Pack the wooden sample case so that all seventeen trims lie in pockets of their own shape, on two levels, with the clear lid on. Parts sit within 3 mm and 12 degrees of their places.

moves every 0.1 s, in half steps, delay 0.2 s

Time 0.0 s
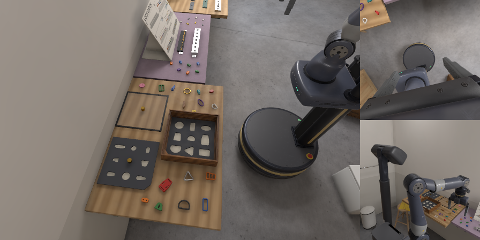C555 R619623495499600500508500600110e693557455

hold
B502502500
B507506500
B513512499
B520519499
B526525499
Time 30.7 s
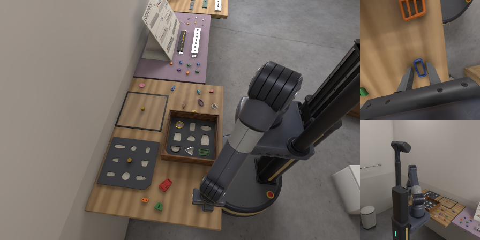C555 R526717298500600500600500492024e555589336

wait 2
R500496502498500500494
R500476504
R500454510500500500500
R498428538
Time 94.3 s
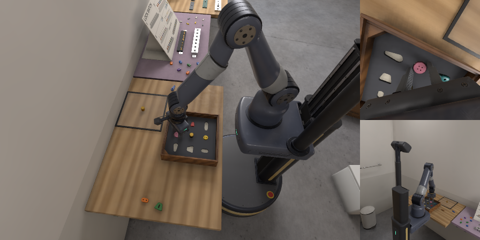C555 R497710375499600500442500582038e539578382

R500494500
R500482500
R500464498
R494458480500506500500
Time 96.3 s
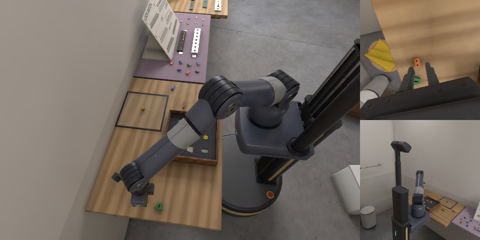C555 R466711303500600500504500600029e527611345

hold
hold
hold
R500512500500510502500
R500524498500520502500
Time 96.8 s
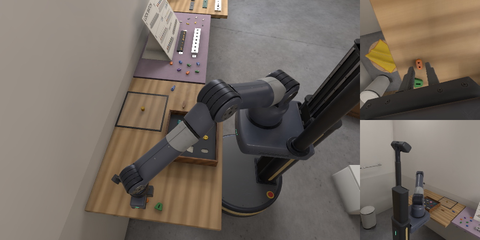C555 R466711302500600499505501600029e527611345

R502526498500516500500
R502516500500508500483
R502508502
hold
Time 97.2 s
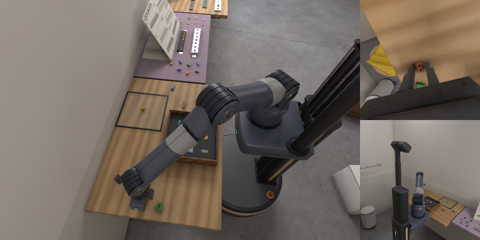C555 R466716302499600499515501599028e526614344

hold
R500496500500500500494
hold
R502494502
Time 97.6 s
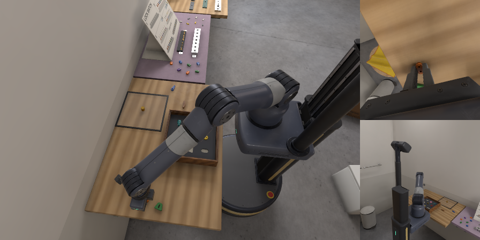C555 R466717302499600499515501599015e526615343

R504476504
R510452508
R532428526
R558416547
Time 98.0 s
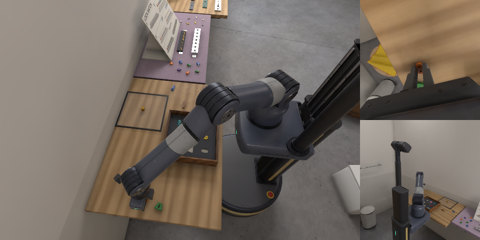C555 R466712302499600499515501599015e527611344

R575440565500498500500
R587472575
R593492577
R593496577
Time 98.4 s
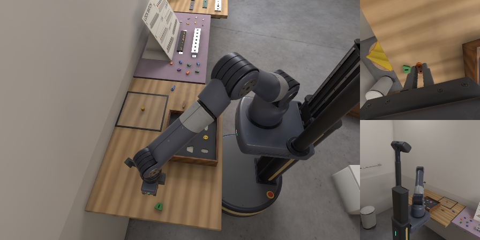C555 R481700315499600499514501599015e538589353

R595498579
R593500577500498498500
R593500577
R593498579
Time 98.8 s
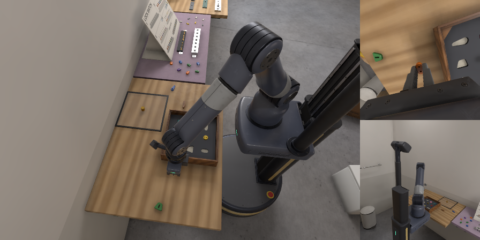C555 R501700331499600499514501599015e548577361

R589498577
R589500575502498500500
R573510563
R552520545
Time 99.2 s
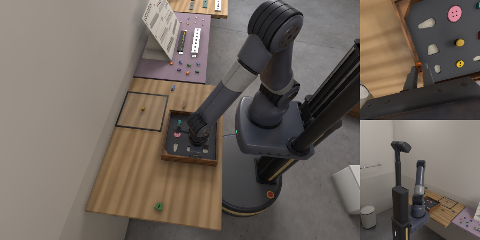C555 R521700348499600499513501599015e558568370

R528538524
R510548508
R500538502
R500518500
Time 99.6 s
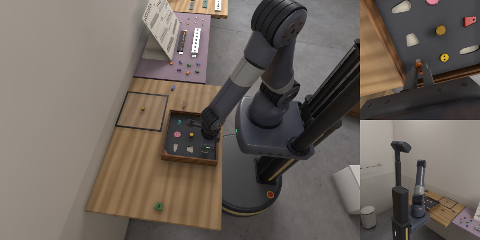C555 R528707354499600500513500599015e555570369

hold
R500500502
hold
hold
R502498500498500500510
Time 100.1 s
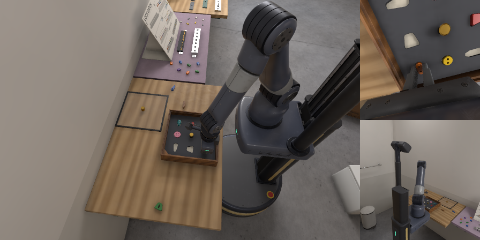C555 R528710354499600500513500599015e553572368

R502498500498500500506
R500498502500500500500
hold
hold
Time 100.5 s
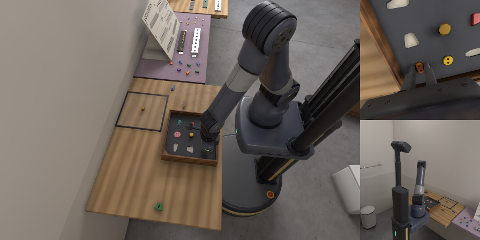C555 R528710354499600499513501599021e553571368

R502496502
R502490500
R500474500
R494460494
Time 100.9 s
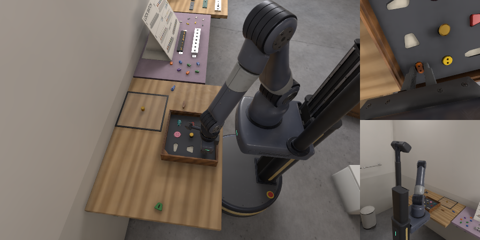C555 R528709354499600499513501599021e554571368

R476460474500504500500
R458470450500508500517
R443484429500510500500
R433494419500510500500
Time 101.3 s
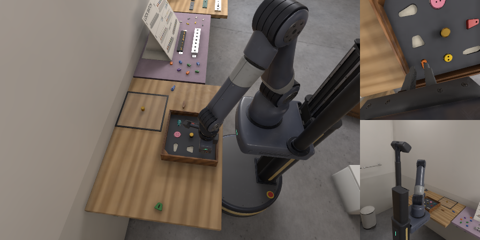C555 R523701348499600500516501599024e558568369

R427500413500510500500
R427500411498512500500
R429498415498512500500
R427498413498512500500
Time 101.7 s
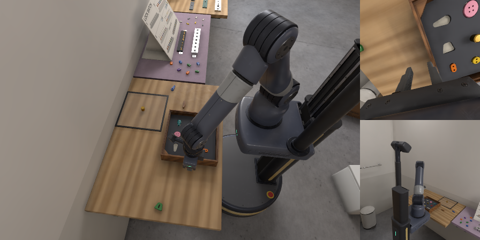C555 R507701329500600500524500597038e551576360

R429498413500512502500
R429502413500510502500
R431518415498510502500
R435538423498510500500
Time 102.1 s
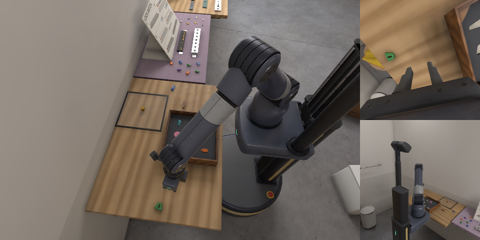C555 R492701310500600500532500595038e543587350

R451548442498508500500
R470548466
R488528488498502502500
R498508498
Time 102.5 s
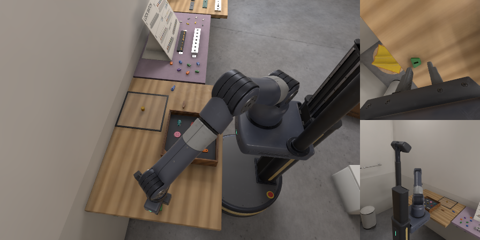C555 R481710297500600499537500593038e535603341

R502498502
hold
R502502502
R502512502
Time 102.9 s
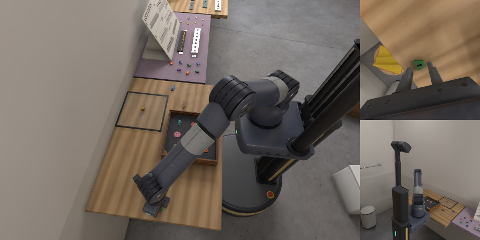C555 R480711296500600499538501593038e534604341

R502524502
R500524502
R500516502500500500483
R502508502
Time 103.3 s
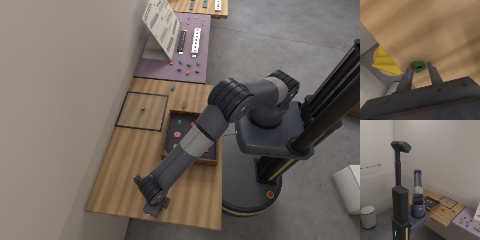C555 R480715296500600499538501593038e533606340

hold
hold
hold
hold
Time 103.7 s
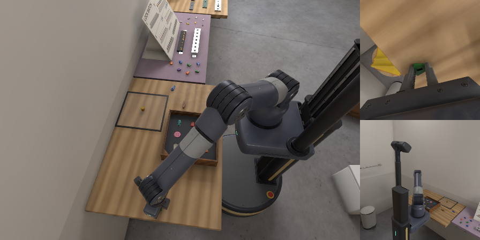C555 R480717296500600499538501593025e533607340

R502494502500500500494
R502474502500498500500
R504452508500494500500
R516428530500476500500
R529416554500454500500
R539438574500438500500
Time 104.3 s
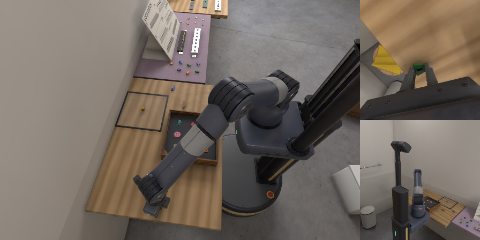C555 R481710297500600499534501594025e536600343

R545474584502428500500
R547494588502422500500
R549496588500420500500
R547498588500424500500
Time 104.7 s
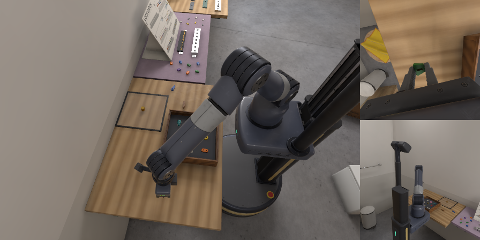C555 R489700314499600499486501599025e543585353

R549498590502422500500
R547498588502422500500
R547500586502424500500
R547500588500424498500
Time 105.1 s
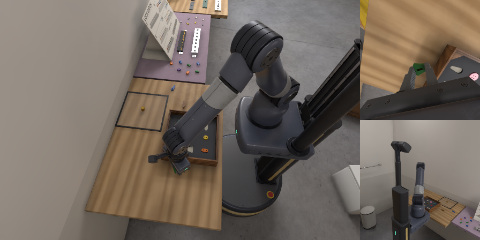C555 R499699333499600499433500574025e548576363

R545500584500424498500
R537508570502438500500
R528522550502456500500
R514540526500476500500
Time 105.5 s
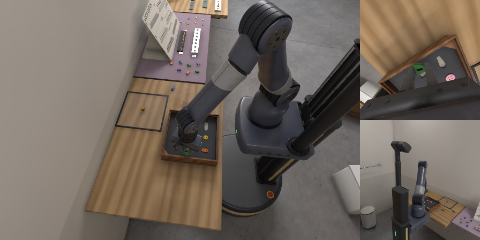C555 R509700351500600499404500527025e552571372

R506550510
R502536502
R500516502
R500504502
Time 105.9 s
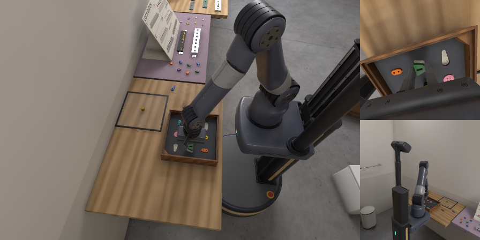C555 R511709356500600499401500513025e546575371

hold
hold
R502498500500500500510
R502498500500500500506
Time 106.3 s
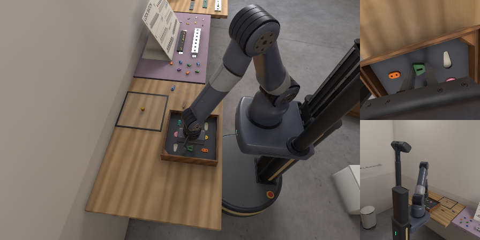C555 R511710356499600499401499513025e546575371

hold
hold
R500496502
R500494502
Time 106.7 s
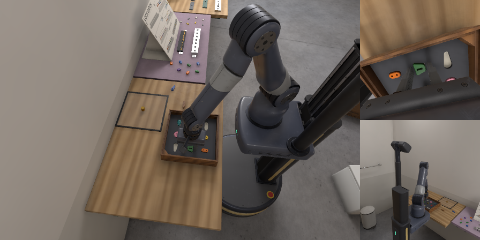C555 R511710356499600499401499513035e546575370

R502484504
R502468506
R496462526500502500500
R487470558500504500500
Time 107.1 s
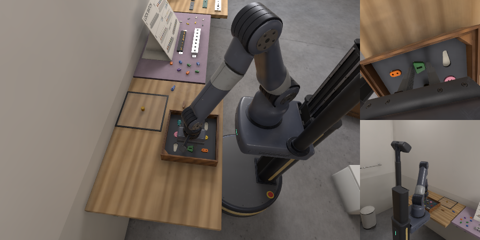C555 R511706356499600499401499513031e548573372

R479482592500508500500
R475492614500510500500
R473498624500512500500
R473500628502512500500
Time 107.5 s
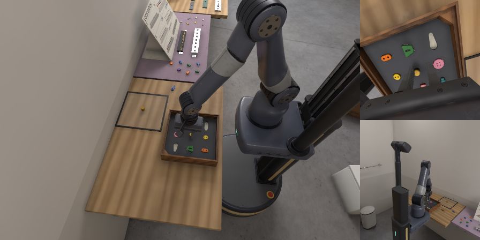C555 R507702374499600499402500518031e549570383

R473500630502510500500
R473500630502510500500
R473500626502512500500
R471500626502512502500
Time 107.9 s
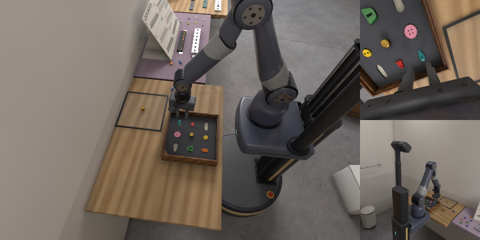C555 R501702402499600499403500526031e546572397

R471500626502510502500
R473500630502510500500
R473508626502510500500
R471522626502512500500
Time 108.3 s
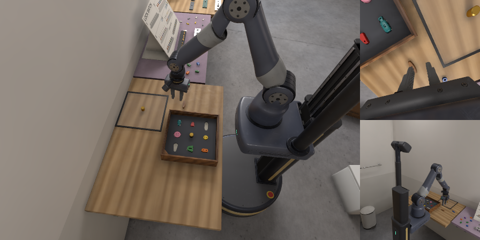C555 R495702429499600499406499534031e544576411

R477536602502510500500
R485548568502506500500
R492540534
R498518512
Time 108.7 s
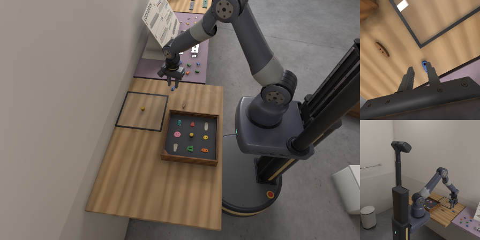C555 R490709451500600500408500540031e538586424

hold
hold
hold
hold
hold
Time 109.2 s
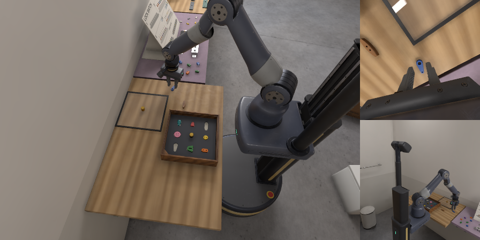C555 R489712453499600501409499540031e537588426

R500498498
hold
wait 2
R502514498
R502528498
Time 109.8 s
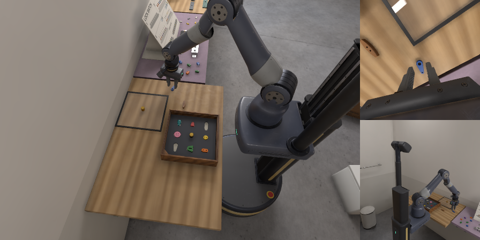C555 R489711453499600501409499540031e537588425

R502528500
R502518500500500500482
R502508500
hold
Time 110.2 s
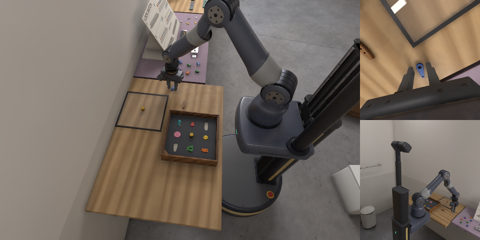C555 R489717453499600500409499540031e534591427

hold
hold
hold
hold
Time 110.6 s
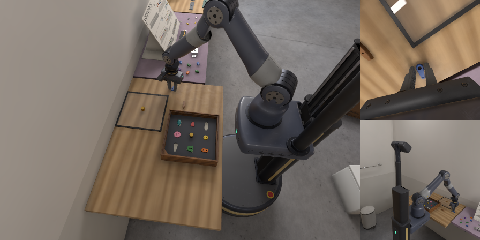C555 R489717453499600501409499540018e534591427

hold
R502496500500502500494
R502478498
R502454492500506500500
R502426472500524502500
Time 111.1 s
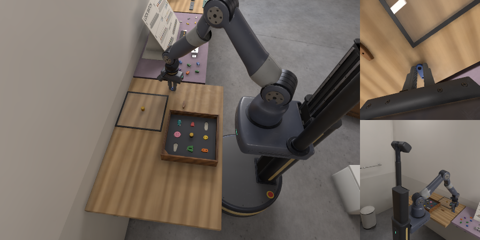C555 R489716453499600501409499541017e535590426

R504416452500544500500
R507442432498558500500
R507474422498568500500
R507492418500572500500
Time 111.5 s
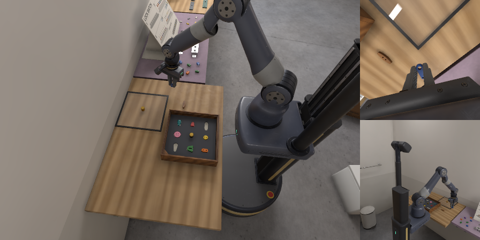C555 R490701443499600500425499566017e542580418

R507498418500574500500
R507500418498574500500
R507498418498574500500
R505498420498572500500
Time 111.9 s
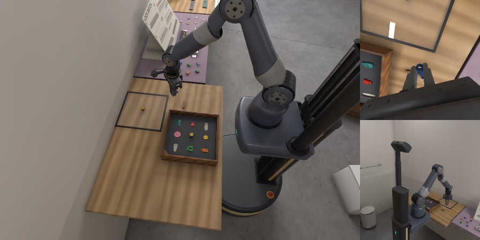C555 R491700425499600501471499596017e543576408

R507500418498574500500
R507500418500574500500
R507498418500574500500
R507498418498574500500
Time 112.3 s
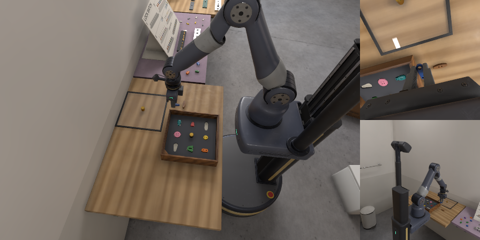C555 R492700407499600500525500597017e543574399

R507500420498574502500
R505500420500574502500
R507498418500574500500
R507498418498574500500
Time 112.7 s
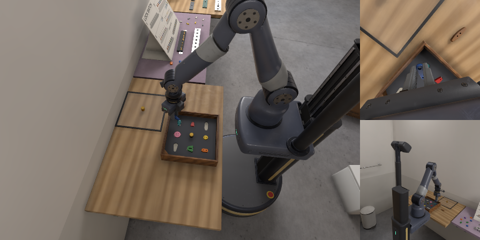C555 R493700389499600500572501569017e544573390

R507498420498574500500
R507500420498574500500
R507500422498570500500
R505508436498558500500
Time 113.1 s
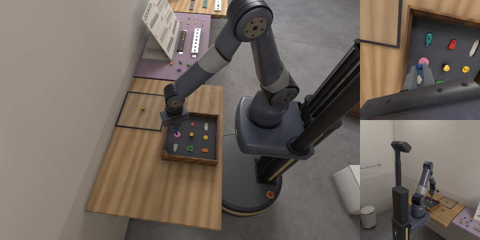C555 R494700371499600500598501521017e545574381

R504520456500542500500
R502536478500524500500
R502546492
R502536500
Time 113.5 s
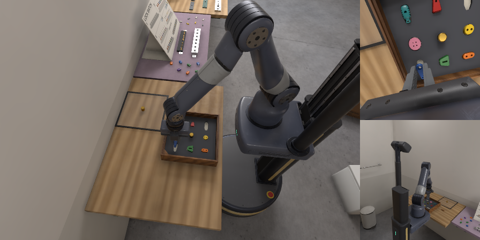C555 R495705360500600500599500488017e542577375

R502518502
hold
hold
hold
